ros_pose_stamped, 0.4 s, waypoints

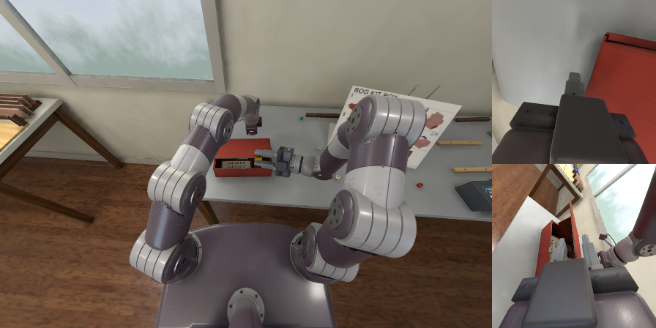R 379 -46 202, 34 92 -21, 53 0 85, 32. L 607 -32 93, 27 -8 -96, -96 -2 -27, 0. Base. Head 0 57. Camera 13 -1 724, 54 0 -84, 0 -100 0
right_pose: {position: {x: 0.3787, y: -0.0464, z: 0.2018}, orientation: {x: -0.330, y: -0.705, z: -0.625, w: 0.054}}
right_gripper: {position: 0.0320}
left_pose: {position: {x: 0.6067, y: -0.0317, z: 0.0932}, orientation: {x: -0.702, y: 0.697, z: -0.126, w: 0.070}}
left_gripper: {position: 0.0000}
base: {forward: 0.0000, left: 0.0000, turn_left: 0.000}
head: {pan: 0.001, tilt: 0.995}

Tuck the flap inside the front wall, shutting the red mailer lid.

right_pose: {position: {x: 0.3788, y: -0.0466, z: 0.2017}, orientation: {x: -0.328, y: -0.707, z: -0.625, w: 0.054}}
right_gripper: {position: 0.0000}
left_pose: {position: {x: 0.5941, y: -0.0473, z: 0.0831}, orientation: {x: -0.707, y: 0.701, z: -0.079, w: 0.048}}
base: {forward: -0.0001, left: 0.0004, turn_left: 0.000}
